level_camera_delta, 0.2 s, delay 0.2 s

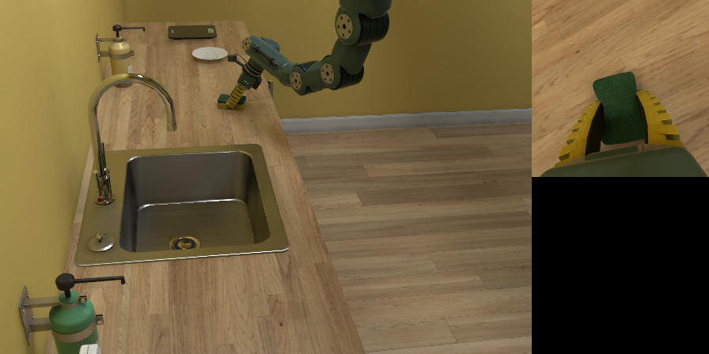R -100 893 1921, -52 85 5, 12 1 99, 50. Base. Camera 1822, 1 53 85, 100 -2 0

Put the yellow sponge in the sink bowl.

R511501506501500500498
